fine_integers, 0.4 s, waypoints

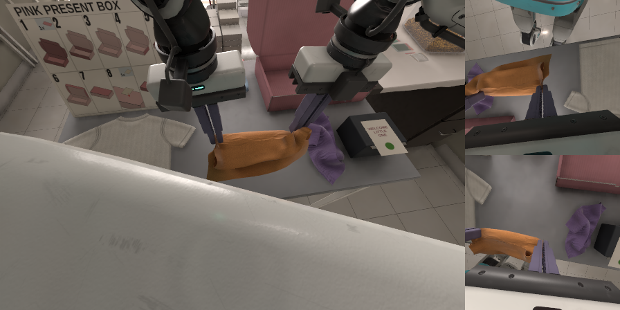R 395 -65 956, -4 9 -100, 40 -91 -9, 3. L 323 106 958, 3 -8 -100, -40 91 -9, 5. Base. Head 15 62. Camera 132 17 1263, 45 12 -88, 26 -97 0
39470,-6517,95597,-29853,-6193,294,341,32327,10574,95787,-6376,30563,-1336,452,0,0,0,2625,10836

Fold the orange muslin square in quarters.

40770,-5961,95797,-29584,-6218,-1481,618,33627,11130,95987,-5976,29461,-955,652,11,-2,-6,2622,10832
